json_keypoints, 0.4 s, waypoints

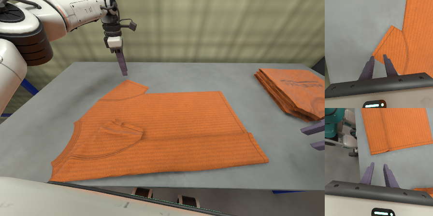R 338 -371 913, 1 35 -94, 99 -11 -3, 34. L 640 289 880, 1 0 -100, -93 -37 0, 33. Base. Head 9 49. Camera 147 12 1183, 65 10 -75, 15 -99 0
{"right": {"points": [336.1, -413.0, 1025.1, 310.7, -368.5, 913.3, 364.4, -374.2, 911.9]}, "left": {"points": [639.2, 289.3, 999.9, 615.0, 279.7, 879.7, 664.6, 299.1, 880.0]}, "base": [0.0, 0.0, 0.000], "head": [0.150, 0.850]}

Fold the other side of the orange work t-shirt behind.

{"right": {"points": [447.5, -306.7, 981.3, 407.9, -258.1, 875.4, 461.4, -250.8, 872.6]}, "left": {"points": [639.2, 289.1, 1000.1, 614.9, 279.5, 879.9, 664.5, 298.9, 880.2]}, "base": [0.2, 0.0, 0.000]}
